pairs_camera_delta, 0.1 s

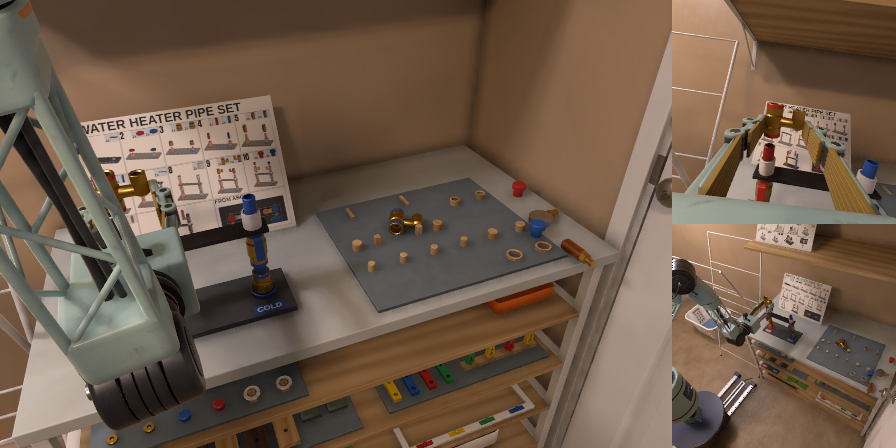R -308 -31 714, -39 -49 78, 92 -26 30, 71. Base. Camera 623, -4 -83 -55

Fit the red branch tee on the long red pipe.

position x=-1 y=+3 z=+3 rotation rx=-0.3 ry=-0.5 rz=-0.1 grip=-10 | base forward=+0 left=+0 turn_left=+0.0
